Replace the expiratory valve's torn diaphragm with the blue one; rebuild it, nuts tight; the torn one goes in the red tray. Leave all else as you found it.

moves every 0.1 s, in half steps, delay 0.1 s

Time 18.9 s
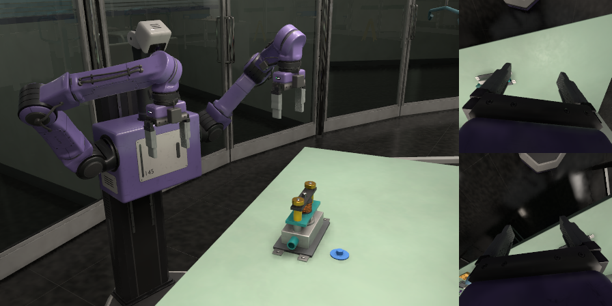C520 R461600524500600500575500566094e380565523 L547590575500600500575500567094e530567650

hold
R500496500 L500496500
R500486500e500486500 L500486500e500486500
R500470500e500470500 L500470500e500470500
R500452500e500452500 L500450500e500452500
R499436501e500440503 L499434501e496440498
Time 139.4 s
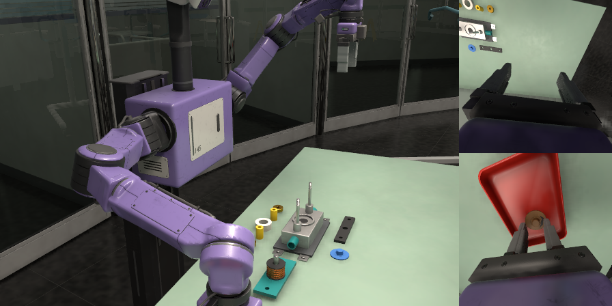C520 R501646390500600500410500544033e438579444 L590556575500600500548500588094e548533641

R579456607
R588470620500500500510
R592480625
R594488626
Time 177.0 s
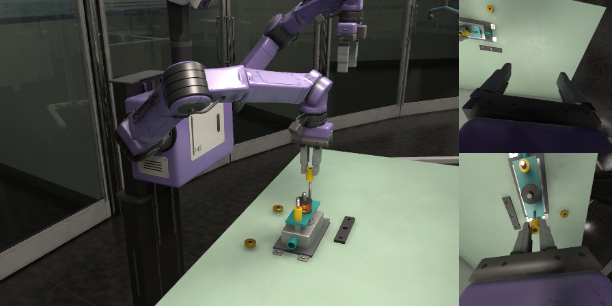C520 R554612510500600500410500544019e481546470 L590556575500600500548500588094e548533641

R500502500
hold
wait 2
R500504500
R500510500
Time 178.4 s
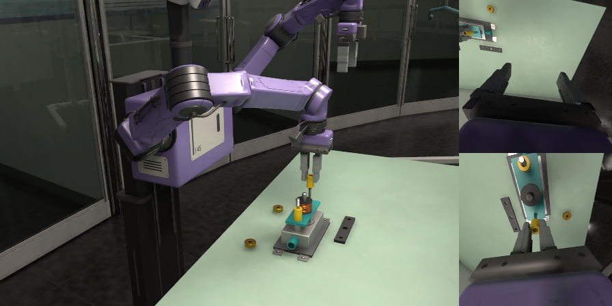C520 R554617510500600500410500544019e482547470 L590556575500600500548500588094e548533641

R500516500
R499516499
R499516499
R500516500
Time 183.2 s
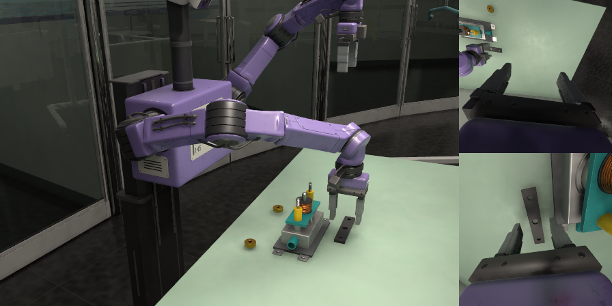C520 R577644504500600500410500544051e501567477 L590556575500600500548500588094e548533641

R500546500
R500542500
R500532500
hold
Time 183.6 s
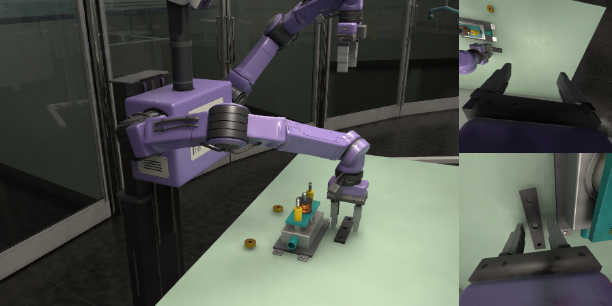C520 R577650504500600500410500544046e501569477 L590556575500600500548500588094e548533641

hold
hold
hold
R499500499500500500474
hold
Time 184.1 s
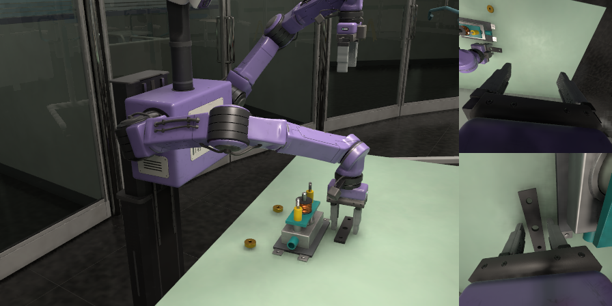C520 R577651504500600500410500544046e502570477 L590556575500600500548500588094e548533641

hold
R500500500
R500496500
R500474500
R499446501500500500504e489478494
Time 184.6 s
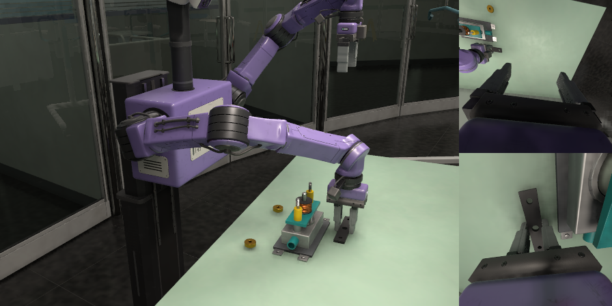C520 R577651504500600500410500544027e502570477 L590556575500600500548500588094e548533641

R494406500e482460492
R490378498
R480360497
R468356495
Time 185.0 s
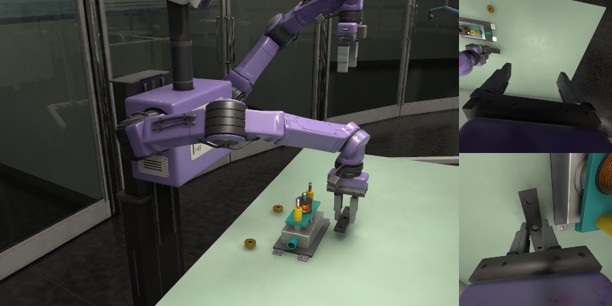C520 R576641504500600500410500544027e500565476 L590556575500600500548500588094e548533641

R447364490e443428477
R424380486
R396414480
R376450476
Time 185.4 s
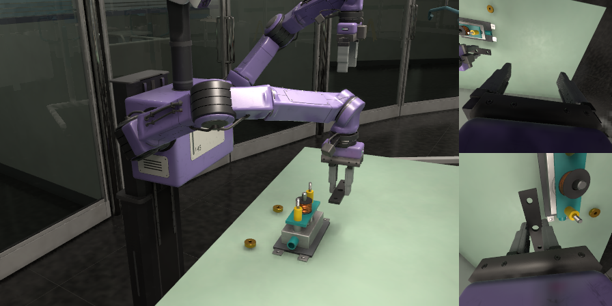C520 R570621503501600500410501544027e492554474 L590556576500600500548500588094e548533641

R378480478
R392500481e414488446
R425512488
R458520493
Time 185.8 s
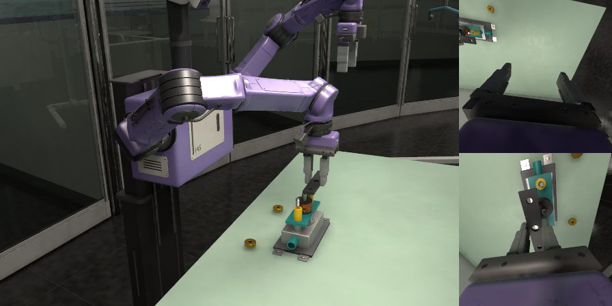C520 R553614500501600500410501544027e477548465 L590556575500600500548500588094e548533641

R482518498
hold
hold
hold
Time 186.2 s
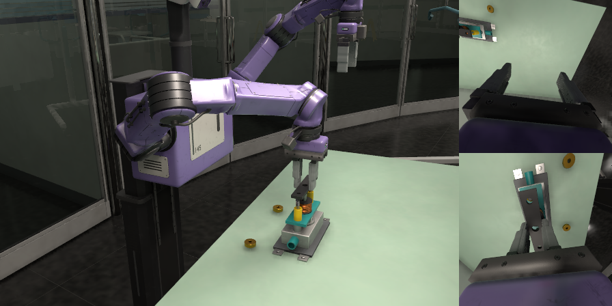C520 R548617499500600500410500544027e474549462 L590556575500600500548500588094e548533641

hold
hold
R500502500
R500506500
R500510500
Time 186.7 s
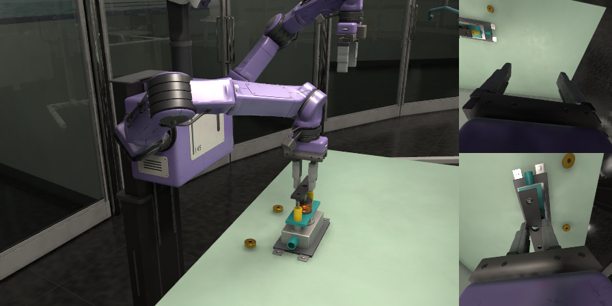C520 R548617499500600500410500544027e474549462 L590556575500600500548500588094e548533641

R500512500
R500514500
R500516500
R500518500
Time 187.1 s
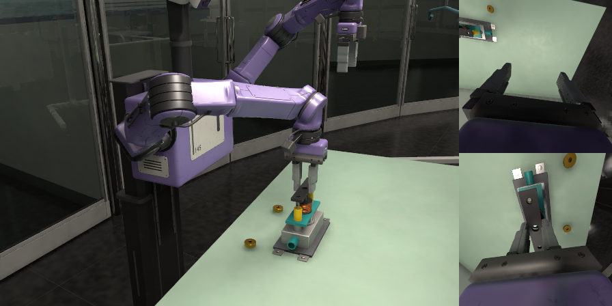C520 R548619499500600500410500544027e474550462 L590556575500600500548500588094e548533641

R500518500
R500516500
R500516500
R500516500
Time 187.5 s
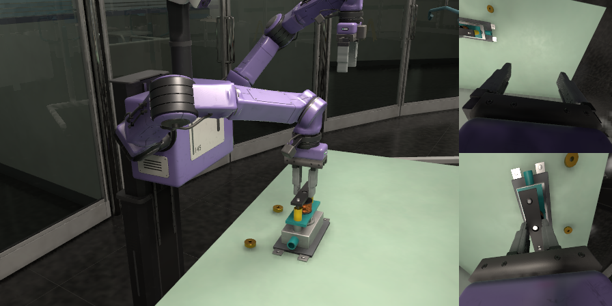C520 R548622499500600500410500544027e475550462 L590556575500600500548500588094e548533641

R500516500
R500514500
hold
hold
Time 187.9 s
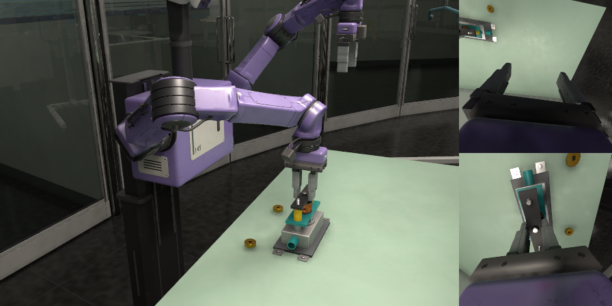C520 R548624499500600500410500544027e475551462 L590556575500600500548500588094e548533641

hold
hold
R500500500500500500515
hold
hold
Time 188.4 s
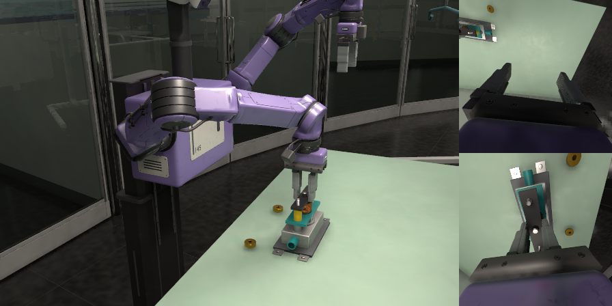C520 R548624499500600500410500544027e475551462 L590556575500600500548500588094e548533641

hold
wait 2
R497480500
R496460498
R480450494e473486495
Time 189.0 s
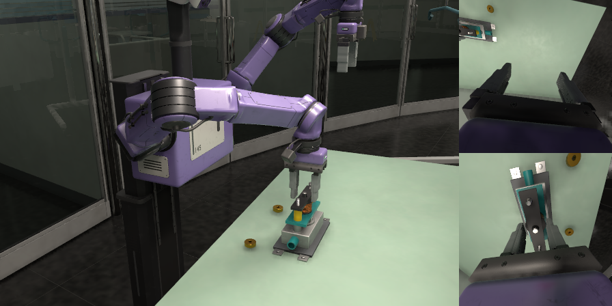C520 R548624499500600500410500544042e475551462 L590556575500600500548500588094e548533641

R461452487500500500514
R424466475
R394478466
R370496458
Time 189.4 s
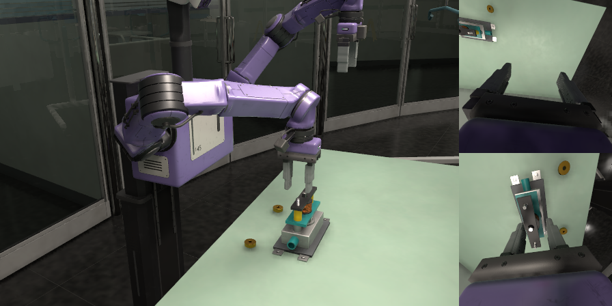C520 R542617497500600500410500544042e470549460 L590556576500600500548500588094e548533641

R363514456e367536446
R371544459
R388576465
R416608475
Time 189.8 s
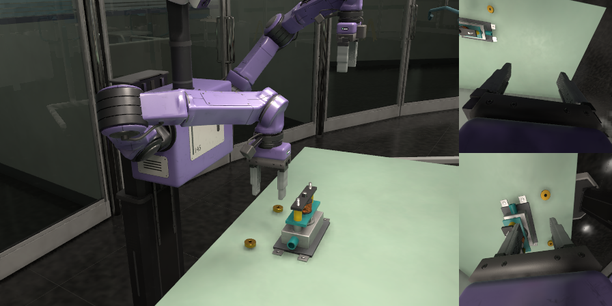C520 R523619490501600500410501544056e451553453 L590556575500600500548500588094e548533641

R440626483
R464622490
R480604497e501546483
R489570500
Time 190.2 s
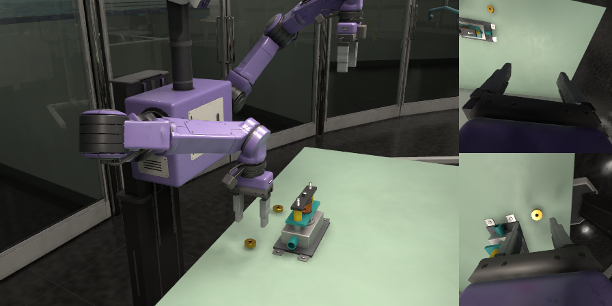C520 R514636488500600500410500544056e442562448 L590556575500600500548500588094e548533641

R496540501
hold
hold
hold
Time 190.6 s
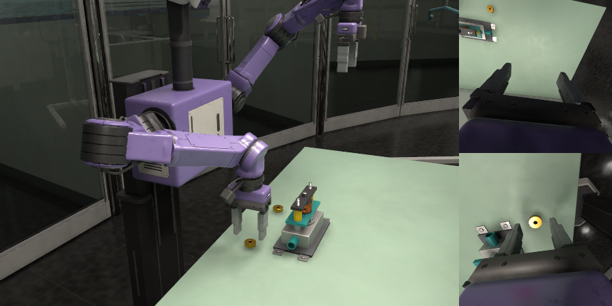C520 R513643488500600500410500544056e443566447 L590556575500600500548500588094e548533641

hold
R500518500500500500489
R500534500
R500544500
R500542500
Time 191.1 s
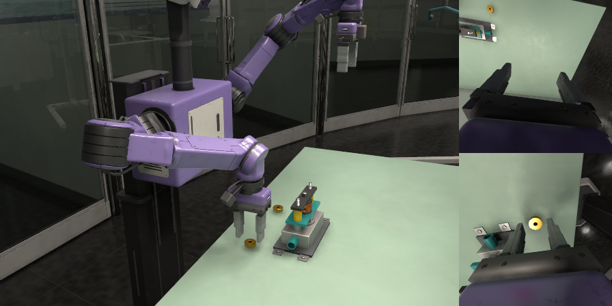C520 R513646488500600500410500544045e444567446 L590556575500600500548500588094e548533641

R500530500
hold
hold
hold
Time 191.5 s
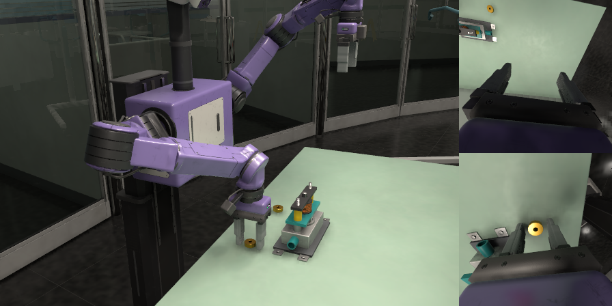C520 R513651488500600500410500544045e445568446 L590556575500600500548500588094e548533641

hold
R500500500500500500478
hold
hold
hold
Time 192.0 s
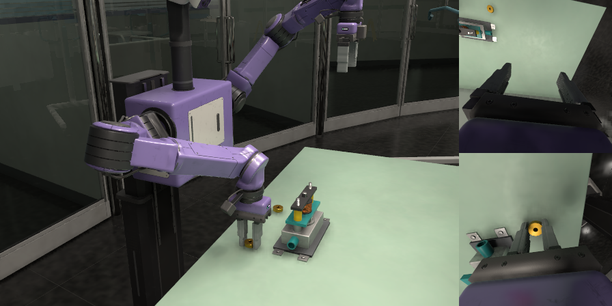C520 R513651488500600500410500544027e445568446 L590556575500600500548500588094e548533641

R500496500
R500474500
R500446500
R504408499
R508378500e478462512
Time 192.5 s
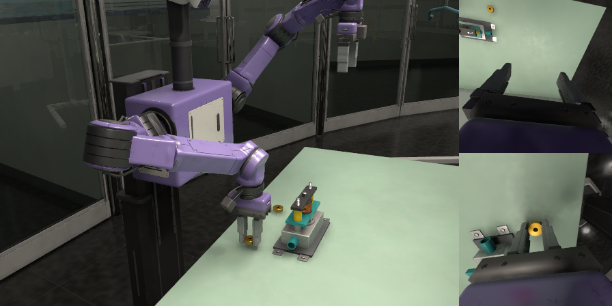C520 R513647487500600500410500544027e445567446 L590556575500600500548500588094e548533641

R520360501e488452517
R531356501
R555364500
R578382501
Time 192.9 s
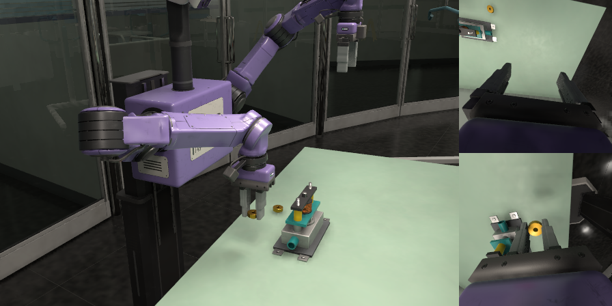C520 R516627487500600500410500544027e442561448 L590556575500600500548500588094e548533641

R605416500
R624450501e605460536
R623480500
R608500501
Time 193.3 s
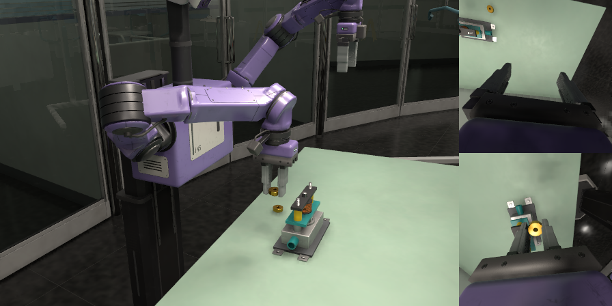C520 R533614487499600500410499544027e456551455 L590556575500600500548500588094e548533641

R574514499
R541520500
hold
R506512500
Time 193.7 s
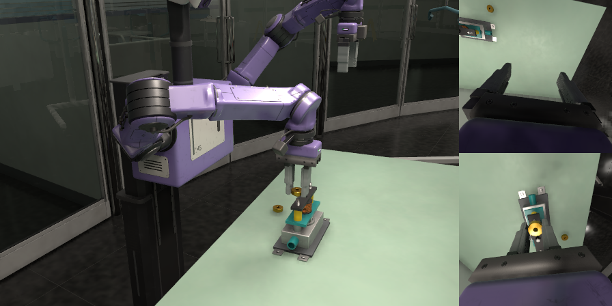C520 R542616487499600500410499544027e464550457 L590556575500600500548500588094e548533641

hold
hold
hold
hold
hold
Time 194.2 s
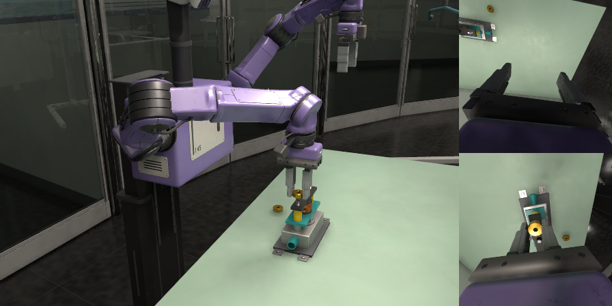C520 R542617487500600500410500544027e465551457 L590556575500600500548500588094e548533641

R499502499
R500508500
R500512500
R500514500
R500514500
R500512500
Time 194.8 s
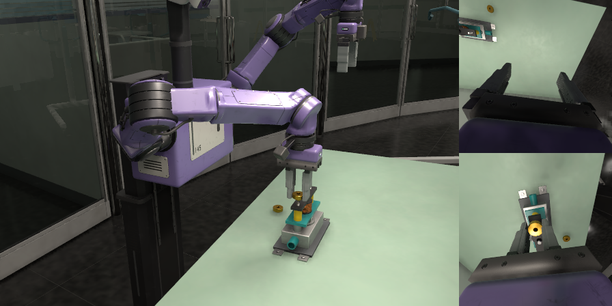C520 R542618487500600500410500544027e465551457 L590556575500600500548500588094e548533641

R500512500
R499512501
hold
hold
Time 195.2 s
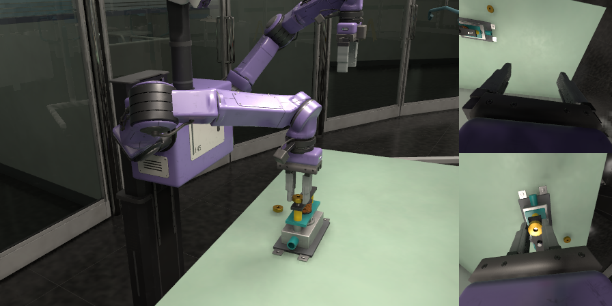C520 R542620487500600500410500544027e465552457 L590556575500600500548500588094e548533641

R500502500
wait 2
R500502500500538500500
R500502500500578500500e498480513
R500502500500614500500
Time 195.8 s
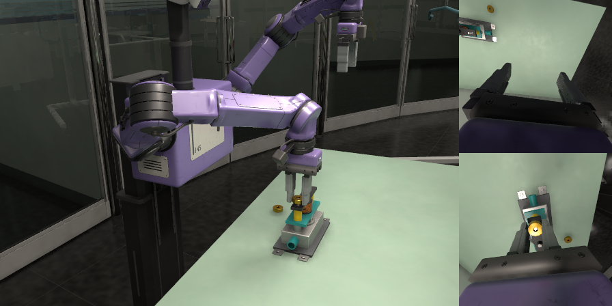C520 R542621487500600500413500550027e465552457 L590556575500600500548500588094e548533641

R500502500500632500500
R500502500500640500500e499454531
R500502500500644500500
R500502500500644500500
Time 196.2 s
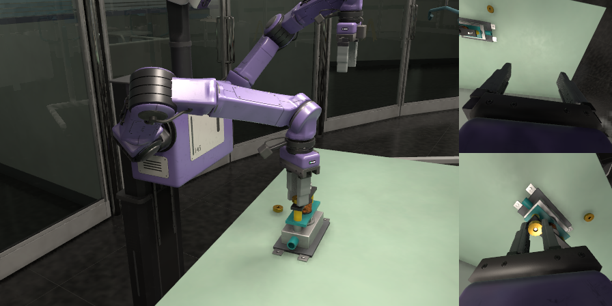C520 R542621487500600500462500592027e465546460 L590556575500600500548500588094e548533641

R500502500500646500500e503450544
R500502500500646500500
R500502500500646500500
R500502497500644500500e507452557
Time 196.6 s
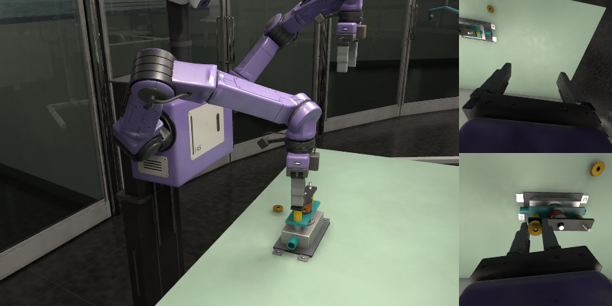C520 R542621487500600500534500594027e465539467 L590556575500600500548500588094e548533641

R500502497500644500500
R500502497500644500500e509458563
R500502497500646500500
R500502497500646500500
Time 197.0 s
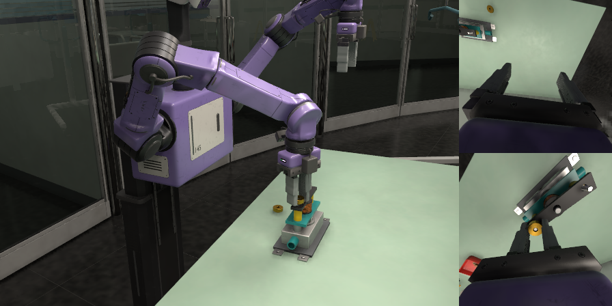C520 R542621487500600500588500547027e466532475 L590556576500600500548500588094e548533641

R500502497500646500500e516464575
R500502497500644500500
R500502497499638501500
R500502497499604501500
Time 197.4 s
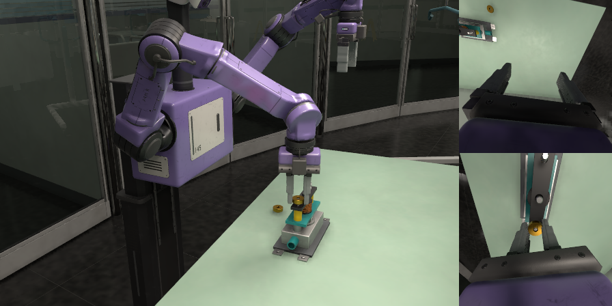C520 R542621487500600500597500475027e468526486 L590556576500600500548500588094e548533641

hold
hold
hold
hold
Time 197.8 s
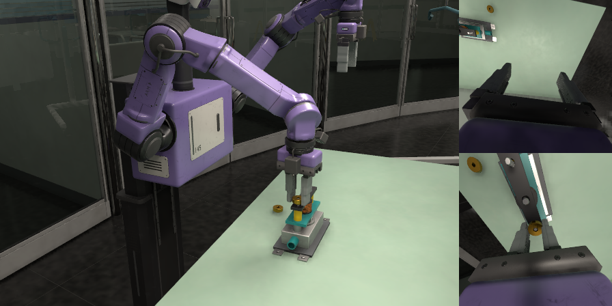C520 R542621487500600500582500443027e470523494 L590556576500600500548500588094e548533641

hold
R500500500500500500500
hold
hold
hold
R500500500500500500500
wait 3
R500500500500492500510
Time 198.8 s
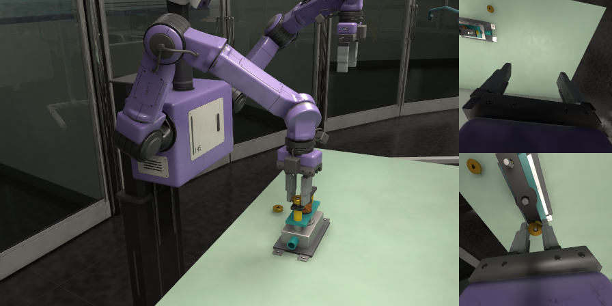C520 R542621487500600500581500442027e470523494 L590556575500600500548500588094e548533641

R499502499500452500500
R499502499500406500500
R497502497500368500500e484526425
R499502499500348500500
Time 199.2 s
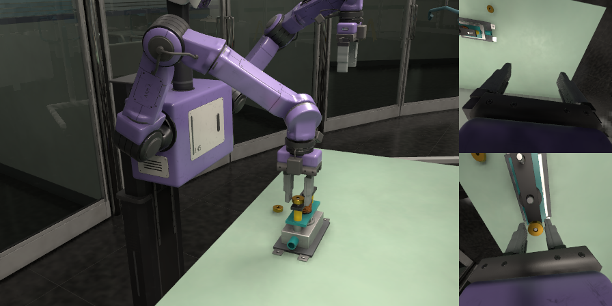C520 R542621487500600500596500472037e469525489 L590556575500600500548500588094e548533641

R500500497500340500500e483542409
R501500499500338500500
R501500499500336500500e487552416
R500500500500336500500
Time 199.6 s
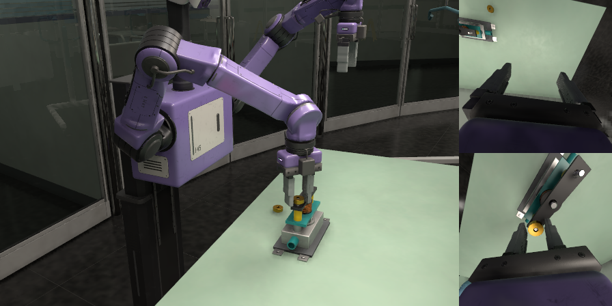C520 R542621487500600500591500542037e467529479 L590556575500600500548500588094e548533641

R500500500500336500500e490558428
R500498500501336499500
R500498500501336499500
R500498497500336500500e495560445
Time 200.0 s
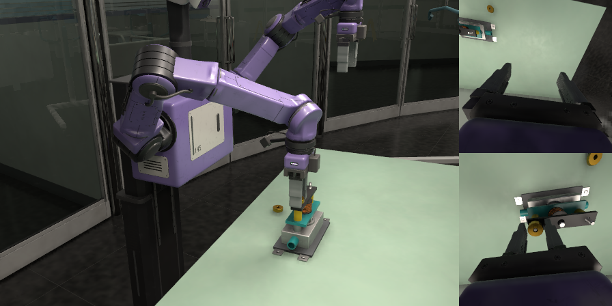C520 R542621487500600500529500596037e466537469 L590556575500600500548500588094e548533641

R500500497499336499500
R500500497499336499500
R500500500500336500500e500558459
R500500500500336500500
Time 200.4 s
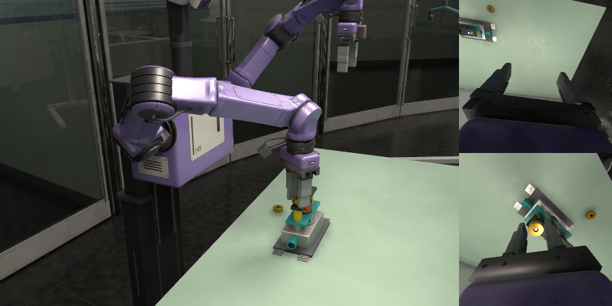C520 R542621487500600500448500586037e465546461 L590556575500600500548500588094e548533641

R500500500500336500500
R500500500500336500500e502554470
R500500500500336500500
R500500500500336500500
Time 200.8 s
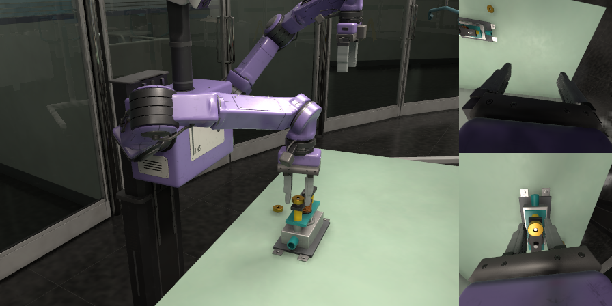C520 R542621487500600500402500519037e465554456 L590556575500600500548500588094e548533641

R500500500500336500500e504552477
R500500500501336499500
R500500500501336499500
R500500500501336499500e505548485
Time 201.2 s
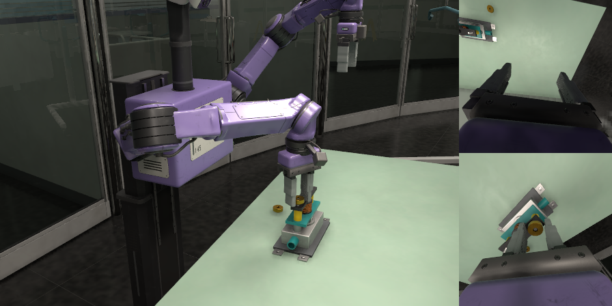C520 R542621487500600500420500440037e466561452 L590556575500600500548500588094e548533641

R499500499499336499500
R500500500499336499500e505548487
R500500500499336499500
R500500500500336500500
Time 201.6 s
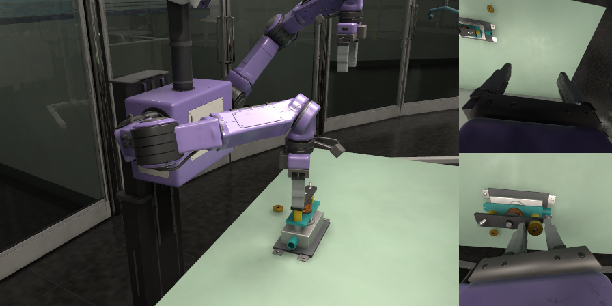C520 R542621487500600500491500400037e467568450 L590556575500600500548500588094e548533641

R499500499500336500500e507546493
R499500499500344500500
R500500500500382500500
R500500500500436500486
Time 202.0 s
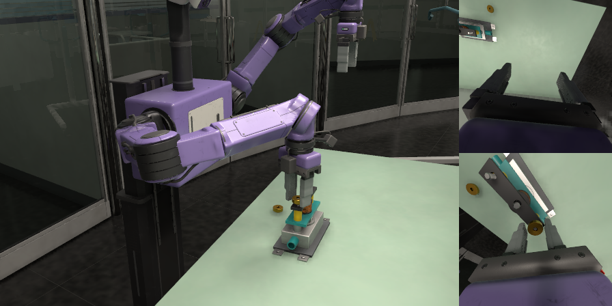C520 R542621487500600500567500426037e468575449 L590556575500600500548500588094e548533641

R500500500500514500500
R500500500500580500500e496482501
R500500500500628500500
R500500500500652500500
